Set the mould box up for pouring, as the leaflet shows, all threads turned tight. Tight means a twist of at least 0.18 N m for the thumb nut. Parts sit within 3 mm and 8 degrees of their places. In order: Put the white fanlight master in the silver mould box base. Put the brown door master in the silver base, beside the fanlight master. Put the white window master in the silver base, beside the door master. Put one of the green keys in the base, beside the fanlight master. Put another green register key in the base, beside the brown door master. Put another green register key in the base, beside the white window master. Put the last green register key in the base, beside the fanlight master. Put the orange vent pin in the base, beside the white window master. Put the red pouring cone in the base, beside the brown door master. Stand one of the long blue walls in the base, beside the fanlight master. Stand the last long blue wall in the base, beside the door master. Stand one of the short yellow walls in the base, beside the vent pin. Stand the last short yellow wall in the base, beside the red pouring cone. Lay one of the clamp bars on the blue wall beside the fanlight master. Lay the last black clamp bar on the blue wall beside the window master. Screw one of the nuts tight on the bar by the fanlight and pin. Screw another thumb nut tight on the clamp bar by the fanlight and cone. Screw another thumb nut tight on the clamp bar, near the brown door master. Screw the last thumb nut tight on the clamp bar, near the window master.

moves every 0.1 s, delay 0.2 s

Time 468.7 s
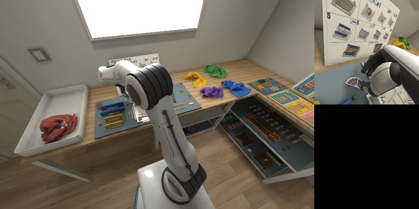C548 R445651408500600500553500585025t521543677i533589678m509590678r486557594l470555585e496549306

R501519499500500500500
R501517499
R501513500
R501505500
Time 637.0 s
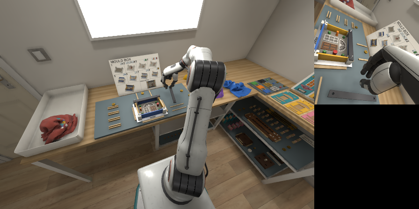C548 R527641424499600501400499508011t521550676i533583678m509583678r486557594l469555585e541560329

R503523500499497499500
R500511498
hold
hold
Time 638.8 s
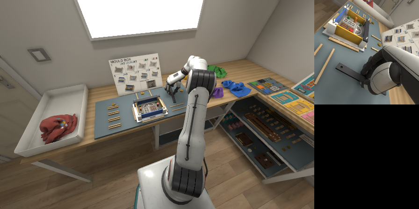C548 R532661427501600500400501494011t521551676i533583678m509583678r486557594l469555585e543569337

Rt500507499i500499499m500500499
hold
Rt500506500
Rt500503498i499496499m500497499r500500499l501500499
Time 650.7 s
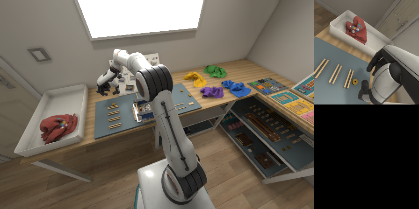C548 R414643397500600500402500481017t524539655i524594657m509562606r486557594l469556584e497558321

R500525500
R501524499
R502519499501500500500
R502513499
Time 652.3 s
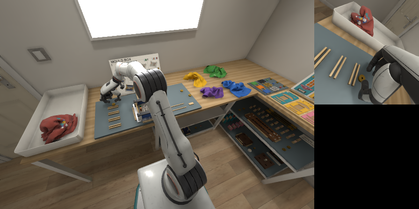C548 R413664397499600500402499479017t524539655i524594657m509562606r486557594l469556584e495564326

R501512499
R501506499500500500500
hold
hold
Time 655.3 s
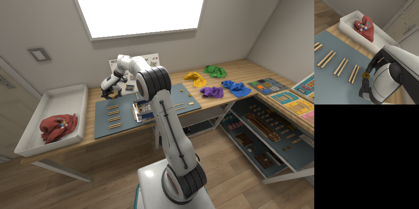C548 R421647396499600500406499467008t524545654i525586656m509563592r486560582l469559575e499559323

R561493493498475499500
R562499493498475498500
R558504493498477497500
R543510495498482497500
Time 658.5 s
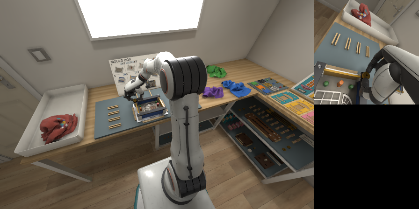C548 R459651393502600499403502525008t525545654i525586656m509564589r485561580l469560572e518542304

R502499498502527500500
R501499498502522500500
R501499498502520500500
R502499498501521499500
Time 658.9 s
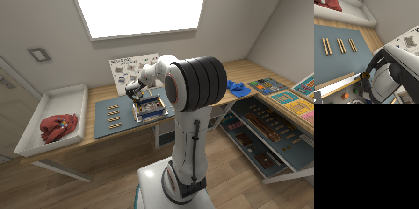C548 R459651393501600499418502558008t524546654i525586656m509564589r485561580l469560572e519538292

R502499498501520499500
R501499498501518500500
R501499498501516500500
R501499498501516499500
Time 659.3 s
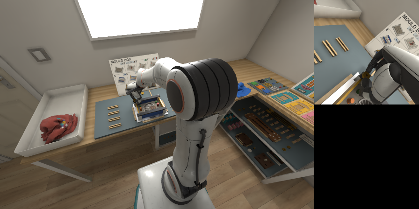C548 R460651392501600499439501579008t525546654i525586656m509564589r485561580l469560572e520537287

R501499498501516499500
R501499498501515500500
R501499498500515500500
R501499498500515499500
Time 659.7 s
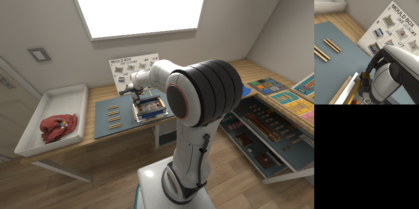C548 R460651392500600499461501592008t525546654i525586656m509564589r485561580l469560572e520536284

R501499498501517499500
R501499498501520499500
R501499498501522500500
R500499499501523500500
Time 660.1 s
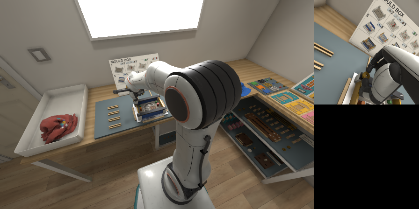C548 R460651391500600499483501599008t525546654i525586656m509564589r485561580l469560572e518536284

R500499499501523499500
R500499498500526499500
R500499498500537499500
R500499498500545499500
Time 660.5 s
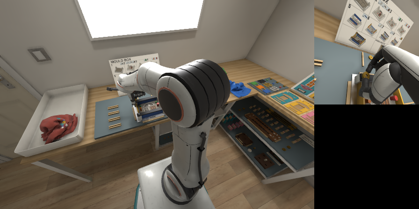C548 R460651391500600499518501598008t525546654i525586656m509564589r485561580l469560572e514537286

R499499498500549499500
R499499498500550499500
R499500499500552499500
R499500499499553499500
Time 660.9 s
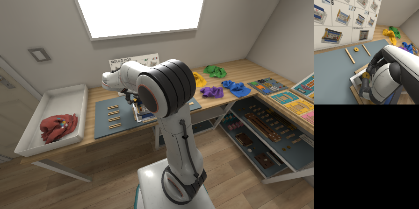C548 R460651391499600500584500555008t525545655i525586656m509564589r485561580l469560572e502543298

R499500499499553499500
R499500499499554500500
R499500500499556500500
R499500500499557500500
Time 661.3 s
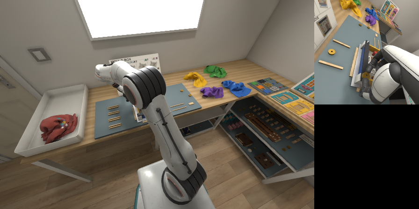C548 R459651391500600501599500488008t524545654i525586656m509564589r485561580l469560572e490557314

R499500501499557501500
R499500501499556501500
R500500501499553501500t501504499i501496498
R501500501500548501500t500501500i500499500l500500499
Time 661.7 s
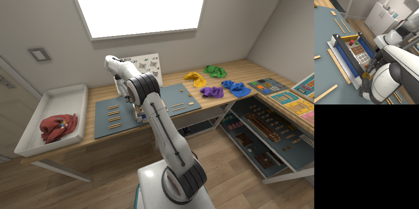C548 R458651391501600501557500418008t524545654i525586656m509564589r485561580l469560572e490570329

R501499501500543502500t500499500i500501500l500500501
R501499501500529502500t500499500l500500501
R502498500499498502500t501498500i500502500l501500500
R502497498500471502500t501497500i500502500l501500500
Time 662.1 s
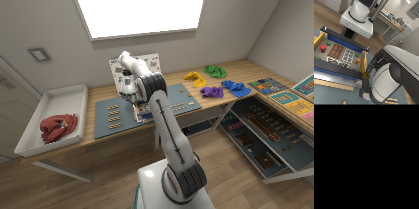C548 R458651391501600500501500400011t524544655i525587656m509564589r485561580l468560573e497570333

R501498498500459501500t500496500i499504500
R501499497500454500500t499498500i499504500m500499503r500499502l501499502
R501500498500450499500t500499500m500499508l500500504
R502499498500445499500m500497510r500497508l500499505
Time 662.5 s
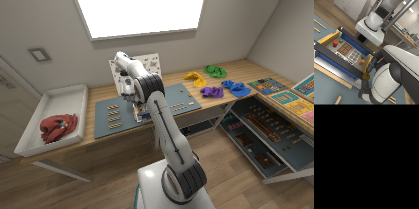C548 R459651391499600500551500414016t524540655i525591656m509564590r485560580l469559573e491570330

R502498498500442498500m500499510r500498505l501497508
R502498499501442499500t500501500m500500508r500499504
R502497499501444499500r500500503l501499503
R502497500501445499500m500500503l501500502
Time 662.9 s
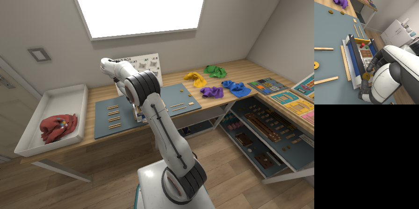C548 R459651391499600499598500480015t525540655i524592657m509562602r485558587l469556581e490559317

R502498500501446500500r500500503l501500502
R502498500501447500500r500500503
R502498500501449500500r500500503l501499502
R501498500501450500500r500500503
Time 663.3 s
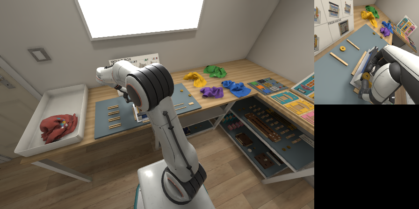C548 R460651391500600498582501557015t525541655i524593657m509561605r486558591l469556584e500545300

R501498500501451501500
R501498500501454501500
R501498500501464501500
R501498500501473502500
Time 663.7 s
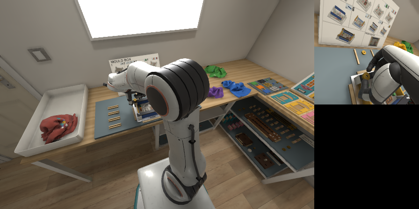C548 R459651391501600498524501597015t524541655i524593657m509561605r486558593l470555585e513538288

R500498500501477502500
R500498500501478501500
R501499500500478501500
R501498500500480501500
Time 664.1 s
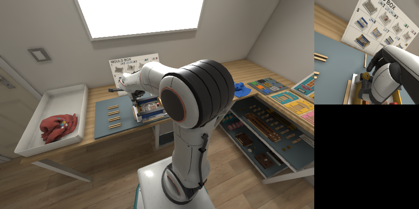C548 R459651391501600499482501598015t524541655i524593657m509561605r486558593l470555585e518537284

R501498500500483501500
R501499500500485501500
R501500500500485501500
R500499500500485501500
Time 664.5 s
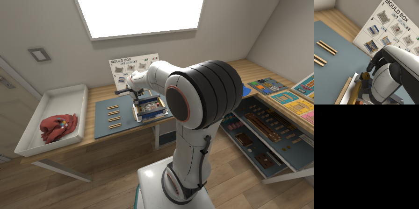C548 R459650392501600500461501592015t524541655i524593657m509561605r486558593l470555585e520536284

R500499500500485501500
R500499500500485501500
R501499500500484501500
R500498500500482501500
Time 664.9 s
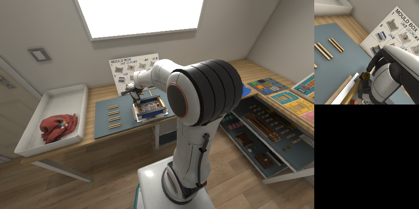C548 R459651392501600500441500581015t524541655i524593657m509561605r486558593l470555585e520537286

R500499500499481501500
R500500500499480501500
R500499500500480501500
R501499500500480501500
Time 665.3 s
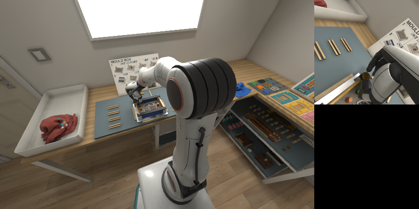C548 R459651392501600500419501558015t524541655i524593657m509561605r486558593l470555585e520538291

R501499500499474500500
R500500500499465500500
R500501500499460500500t500501500i500498500
R500501499499456500500i500498499l500500499
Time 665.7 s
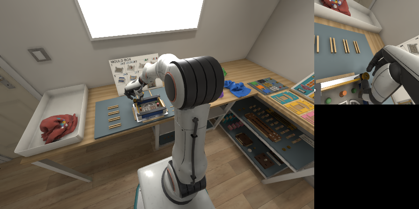C548 R459650392501600501402501517015t524541655i524592657m509561605r486558593l470555585e518541300

R500500498498452500500i500499500
R500500498498450500500i500499500
R500501499498450499500t500503499i500497499m500500498r500500498l501501498
R500501499498457498500t499500500i500499500m500500499r500499500l501500499
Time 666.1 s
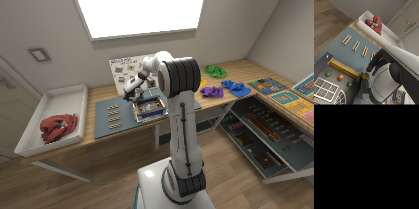C548 R458650392499600502415500448013t525542655i524591656m509561605r486558593l469555584e514550317

R501501499498475498500t499500500m500500501l501500501
Rt500500501r500500502
R502499499499499499500l500500501
hold
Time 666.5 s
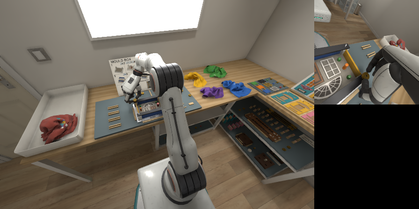C548 R458651392500600501435501424012t524543655i525590656m509561605r486557593l470555584e508558326

R501500499
hold
hold
R501500499
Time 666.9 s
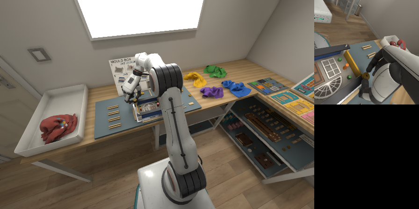C548 R458651392500600500435500424011t524543655i525590656m509561605r486557594l470555585e508559327

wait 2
Rt500501500i500499500
Rt500505499i501495500
Rt500505500
Rt500499500i500495500
Rt500500499i500499499
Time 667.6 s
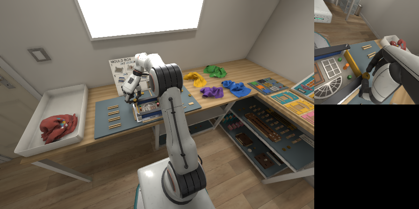C548 R458651392500600500435500424008t524545655i525588657m509561605r486557594l470555585e508559327

Rt501503498i501497498m500501498r500500498l501501498
Rt501507497i501495497m500499495r500500496l501501496
Rt501508497i501494497m500499495r500500496
R501499499500501500500i501493497m500500495r500500496l501501496
R501499500500515500500m500500495r500500496l501501496
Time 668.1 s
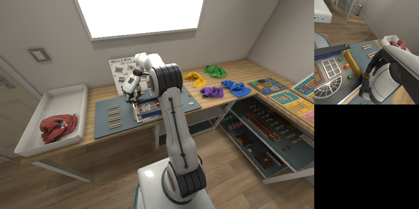C548 R458651392500600500435500424007t524545654i525586656m509561601r486557591l470556581e508559327

R501499500500535500500m500500496r500501496
R502498500501548500500m500500496r500501496l500501497
R502498500502552501500m500500496r500501496l500501497
R502498500502550501500m500500496r500501496l500501497
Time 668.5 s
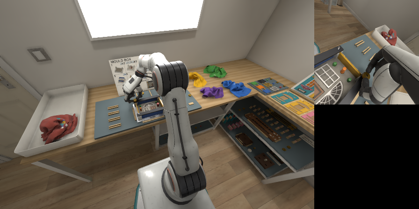C548 R458651392502600499409501459006t524546654i525586656m509561595r486558586l470557577e513551318

R502498500502547501500m500501496r500501496l500501497
R502498499502543501500
R502498499502538500500m500502498r499502498l500501498
R502498499502530500500
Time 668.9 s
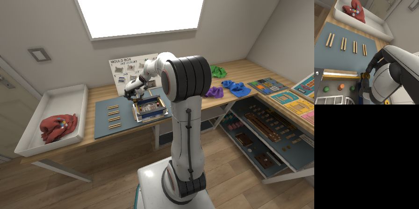C548 R459651392501600499406501535007t524546654i525586656m509562590r486559581l469559573e518541301

R501498499502523500500
R501498499502520500500
R501498499501520500500
R502499499501520499500
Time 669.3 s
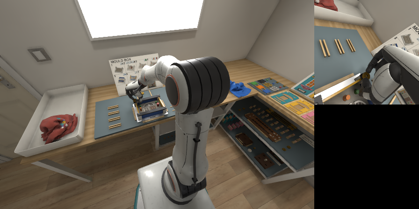C548 R459651392500600499422501563008t524546654i525586656m509563589r486560580l469560572e520538291

R502499499501519499500
R501499499501517499500
R501499499501515500500
R501499499500515500500
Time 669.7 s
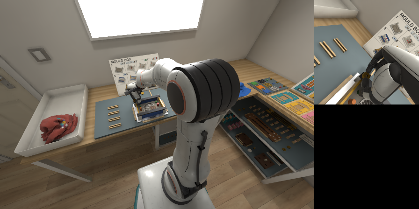C548 R459651392501600500445500583007t525546654i525586656m509563589r486560580l469560572e520537286

R501499499500515500500
R501499499500515499500
R501499499500515499500
R501499499501516500500
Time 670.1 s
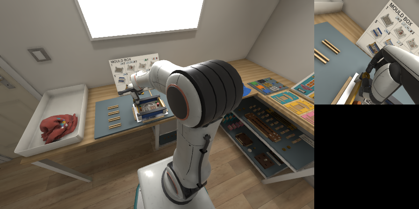C548 R459651392500600500461500592007t524546654i525586656m509563589r486560580l469560572e520536284

R501499499501519500500
R501499499500522500500
R501499499500522499500
R501499499500523499500
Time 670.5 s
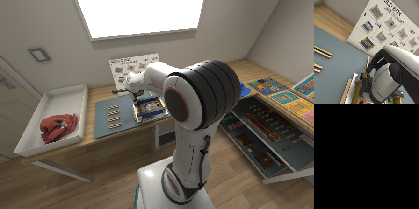C548 R459651391499600499492501600007t524546654i525586656m509563589r486560580l469560572e518536284

R501499499500524499500
R501499499500532499500
R501499498500542499500
R500499498500549499500
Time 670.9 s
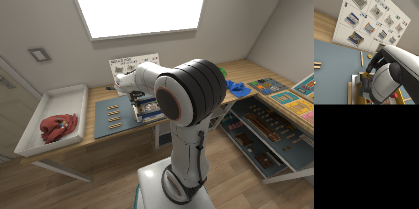C548 R459651391500600499527501596007t524546654i525586656m509563589r486560580l469560572e513538288

R500499498500551499500
R500500498499550500500
R500500499499551500500
R500500499499553500500
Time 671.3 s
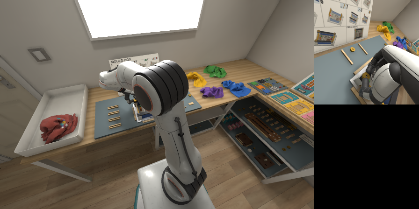C548 R460651391500600501585500553007t524545654i526585656m509563589r486560580l469560572e499545300

R499501499498554500500t501508497i501493497m500501499r500501499
R499501499498555500500
R499501499498556501500
R499501500499558501500
